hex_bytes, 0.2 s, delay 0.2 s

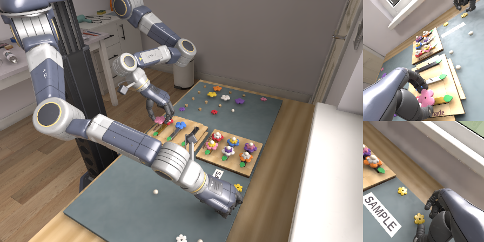R 89 577 385, 5 98 17, 98 -1 -20, 20, tips 17 23 106, 17 71 108, 6 44 74, -10 40 66, -22 39 59. L -98 527 727, 0 100 2, -98 0 20, 34, tips 15 -22 124, 24 -70 125, 6 -71 125, -10 -43 56, -22 -42 51. Base. Camera 614, -2 60 80, 100 3 0

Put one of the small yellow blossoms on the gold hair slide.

7EE801868800800800DA38008027FA7FA8117FA8008007F38008007F2800800800803800843800800800CD8800800800800800800800800800800800800800800800800800800
